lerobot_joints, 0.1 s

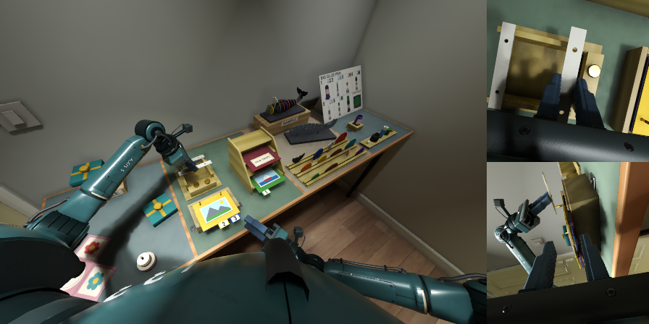R joints 37 37 -99 101 78 30 53, 356 40 58, 49 87 -4, -4 -3 -100, 31. L joints 28 39 -20 93 -122 86 -30, 520 279 104, 27 -31 -91, -76 -65 0, 18. Torso joints 369. Base. Head 10 45. Camera 109 14 579, 70 12 -71, 17 -98 0
{"right_j1.pos": 36.5, "right_j2.pos": 36.9, "right_j3.pos": -98.6, "right_j4.pos": 100.8, "right_j5.pos": 78.1, "right_j6.pos": 30.4, "right_j7.pos": 53.2, "right_grip.pos": 28, "left_j1.pos": 28.5, "left_j2.pos": 39.3, "left_j3.pos": -19.8, "left_j4.pos": 93.1, "left_j5.pos": -121.7, "left_j6.pos": 86.2, "left_j7.pos": -29.9, "left_grip.pos": 16, "t1.pos": 369.5, "forward.pos": 0.0, "left.pos": 0.0, "turn_left.pos": 0.0, "pan.pos": 10.0, "tilt.pos": 45.1}

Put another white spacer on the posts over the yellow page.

{"right_j1.pos": 43.8, "right_j2.pos": 41.7, "right_j3.pos": -101.7, "right_j4.pos": 100.6, "right_j5.pos": 75.4, "right_j6.pos": 29.1, "right_j7.pos": 63.2, "right_grip.pos": 28, "left_j1.pos": 22.7, "left_j2.pos": 40.3, "left_j3.pos": -19.9, "left_j4.pos": 104.6, "left_j5.pos": -123.2, "left_j6.pos": 86.9, "left_j7.pos": -22.1, "left_grip.pos": 14, "t1.pos": 369.0, "forward.pos": 0.0, "left.pos": -0.2, "turn_left.pos": 0.0, "pan.pos": 9.9, "tilt.pos": 45.1}
